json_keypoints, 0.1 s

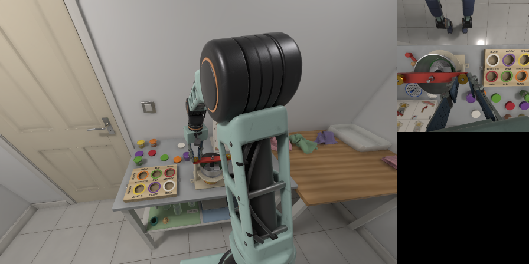R 472 77 1057, 0 1 -100, -25 97 1, 27. Base. Camera 7 124 1558, 80 -10 -59, -13 -99 0
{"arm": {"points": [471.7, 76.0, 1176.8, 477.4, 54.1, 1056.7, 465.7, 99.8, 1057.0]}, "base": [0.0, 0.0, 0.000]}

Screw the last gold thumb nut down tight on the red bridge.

{"arm": {"points": [471.6, 76.0, 1176.8, 475.4, 58.1, 1056.7, 467.6, 95.6, 1057.0]}, "base": [-0.1, 0.0, 0.000]}
